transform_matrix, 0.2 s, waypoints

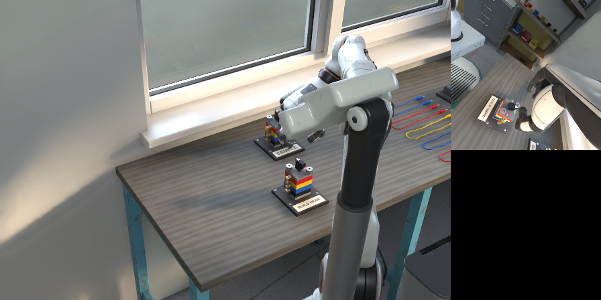R 524 -208 187, 2 6 -100, 4 100 6, 30, tips 23 31 157, 23 102 158, 9 62 105, -14 57 94, -30 55 85. Base. Camera -514 642 1128, 70 -41 -59, -50 -86 0
matrix: -0.999 0.036 0.023 0.524 0.037 0.997 0.062 -0.208 -0.021 0.062 -0.998 0.187; gripper: 0.030; thumb: 0.023 0.031 0.157; index: 0.023 0.102 0.158; middle: 0.009 0.062 0.105; ring: -0.014 0.057 0.094; little: -0.030 0.055 0.085
base: 0.000 0.000 0.000

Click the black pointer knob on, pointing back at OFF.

matrix: -0.999 0.037 0.016 0.524 0.038 0.997 0.064 -0.208 -0.013 0.065 -0.998 0.206; middle: 0.009 0.062 0.106; ring: -0.015 0.057 0.094
